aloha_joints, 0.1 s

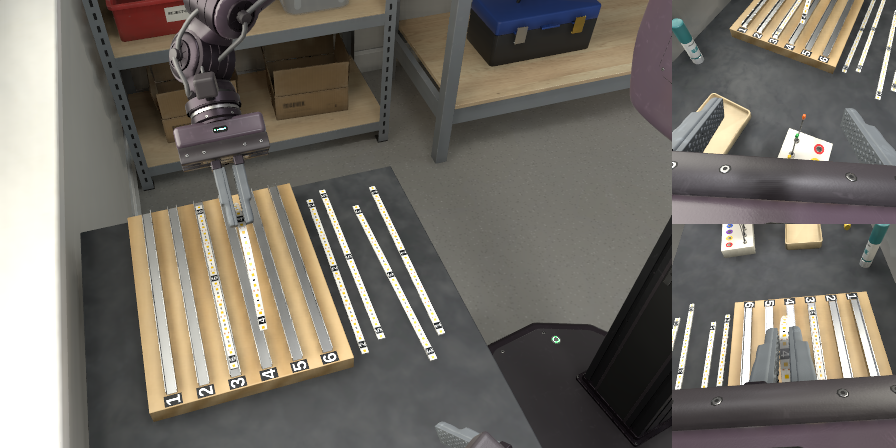R joints 86 56 -101 70 -45 49 -140, 601 -242 164, 14 79 -60, 98 -18 0, 9. L joints 85 54 -98 87 -34 32 -126, 591 132 172, 19 -78 -60, -98 -20 -5, 110. Torso joints 738. Camera 740 304 743, -30 -61 -74, -89 46 -1
[1.482, 0.947, -1.717, 1.512, -0.602, 0.557, -2.195, 1.00, 1.507, 0.972, -1.759, 1.225, -0.787, 0.850, -2.442, 0.08, 0.738]

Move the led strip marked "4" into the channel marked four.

[1.482, 0.947, -1.717, 1.513, -0.602, 0.557, -2.195, 1.00, 1.521, 0.955, -1.791, 1.159, -0.800, 0.899, -2.480, 0.00, 0.738]
